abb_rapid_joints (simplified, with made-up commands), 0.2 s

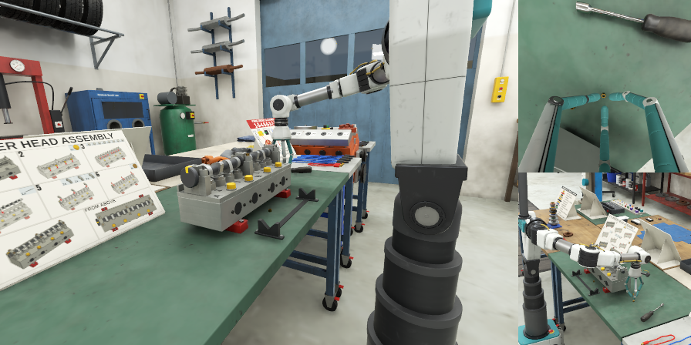R joints 89 70 -99 81 -90 77 3, 530 -460 823, -1 0 -100, -99 -14 1, 21, tips 0 -17 200, 14 9 199, -15 9 200. Torso joints 327. Base. Camera 21 511 1083, 53 -82 -23, -84 -54 -4
MoveAbsJ [88.9,70.2,-99.1,81.1,-89.7,77.2,2.7], v10, fine, tool0;
g_MoveTo 20.9;
Set_thumb [0.0,-16.8,199.7];
Set_index [14.2,8.5,199.4];
Set_middle [-14.9,8.5,199.6];
Set_torso [327.0];
Set_base [0.0,0.0,0.0];

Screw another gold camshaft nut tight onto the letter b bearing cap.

MoveAbsJ [88.7,70.3,-99.1,81.2,-89.8,76.6,2.8], v20, fine, tool0;
g_MoveTo 21.0;
Set_thumb [0.0,-16.9,199.3];
Set_index [13.6,8.1,199.5];
Set_middle [-14.6,8.4,199.5];
Set_base [0.1,-0.1,0.0];
